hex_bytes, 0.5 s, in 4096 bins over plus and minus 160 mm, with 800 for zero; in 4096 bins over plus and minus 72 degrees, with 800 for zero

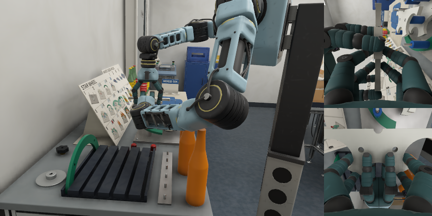R -50 236 897, 1 100 -3, 100 -1 -4, 85, tips 19 -50 131, 19 51 132, -19 46 132, -19 -46 132. L -48 244 915, 3 2 100, 1 100 -2, 7, tips 18 11 130, 19 -12 131, -19 -12 131, -19 11 131. Base. Camera 426, 1 29 96, 100 -4 0

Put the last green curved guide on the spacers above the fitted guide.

8067FF7F08008008006318018FF7EC8006867CE80065F7D78009997D87F87E460E800800800BE480088B81280077E80780077F80680088A806800800800
